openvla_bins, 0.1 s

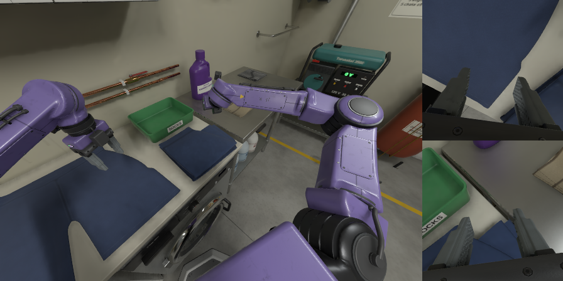R 0 -159 650, -18 -5 98, 97 -17 17, 55. L -329 57 461, 8 71 70, 28 -69 67, 60. Base. Head -26 46. Camera 535, 0 -70 -72

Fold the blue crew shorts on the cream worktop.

128 128 128 128 128 128 149 128 128 128 128 128 128 163 128 128 139 128 128
